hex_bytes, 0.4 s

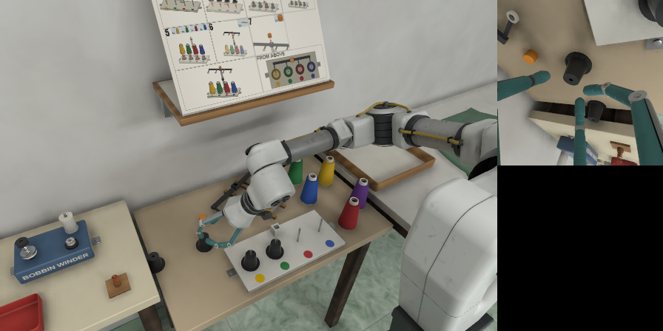R -102 714 570, -57 80 17, -28 0 -96, 39, tips 0 -55 200, 10 6 200, -10 5 200. Camera 787, 1 63 78, 100 -2 0

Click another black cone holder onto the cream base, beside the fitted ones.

8177F58628057FE80DCEE80083A7F97E87F37FF8187F37FF
